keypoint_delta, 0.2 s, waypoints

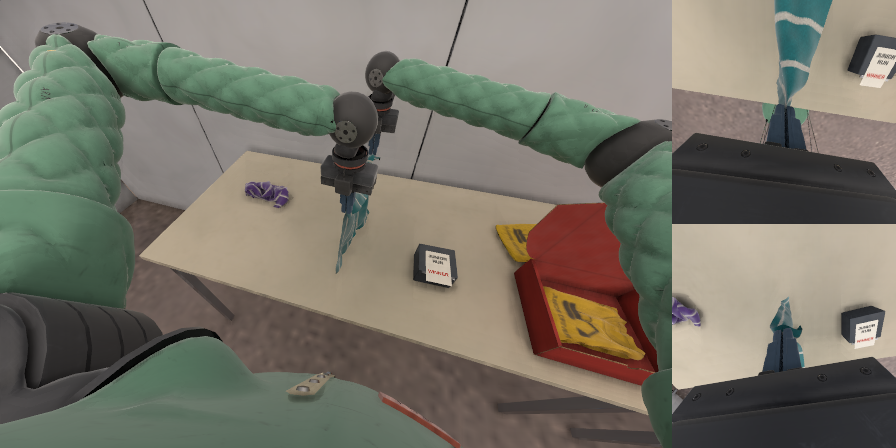R 116 384 638, 0 100 0, 96 0 -27, 1. L 26 384 384, 0 100 0, 94 0 -34, 2. Base. Head 17 49. Camera 715, 0 76 65, 100 0 0

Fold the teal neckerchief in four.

R535489502496500502504500498 L544489493505501500496501500 B500501500 E499500
